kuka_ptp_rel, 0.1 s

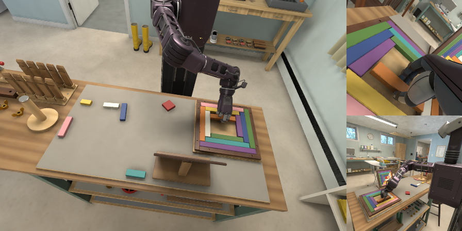R joints 91 -2 -115 97 52 -80 121, 466 113 45, 1 3 -100, 98 -17 0, 19, tips 13 24 104, 20 55 105, 5 55 105, -9 36 47, -18 35 43. Torso joints 649. Base. Camera 890 -224 665, -58 13 -81, 10 99 9

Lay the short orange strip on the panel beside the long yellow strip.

PTP_REL {A1 -0.13, A2 -0.12, A3 -0.04, A4 -0.20, A5 -0.07, A6 0.05, A7 -0.02}
GRIP(3.8)
SET_thumb({thumb_x -1.0, thumb_y -8.0, thumb_z 3.0})
SET_index({index_x 0.0, index_y 4.0, index_z 1.0})
SET_middle({middle_x 1.0, middle_y 5.0, middle_z 2.0})
